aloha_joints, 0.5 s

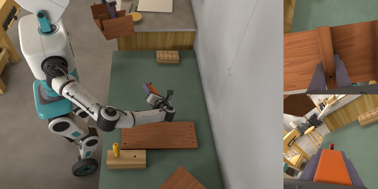R joints 74 63 -97 66 -12 80 111, 484 -264 157, 1 96 -29, 75 -20 -63, 42. L joints 104 41 -72 102 -67 98 68, 421 116 338, 2 -29 -96, 0 -96 29, 18. Torso joints 367. Base. Camera 145 -1062 1180, 22 58 -78, 93 -36 -1
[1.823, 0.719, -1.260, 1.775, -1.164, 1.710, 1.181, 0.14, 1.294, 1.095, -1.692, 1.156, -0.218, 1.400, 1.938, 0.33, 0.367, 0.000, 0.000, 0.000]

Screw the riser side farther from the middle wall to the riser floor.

[1.836, 0.711, -1.261, 1.770, -1.162, 1.727, 1.186, 0.00, 1.295, 1.100, -1.692, 1.165, -0.220, 1.394, 1.939, 0.25, 0.368, 0.024, 0.003, 0.294]
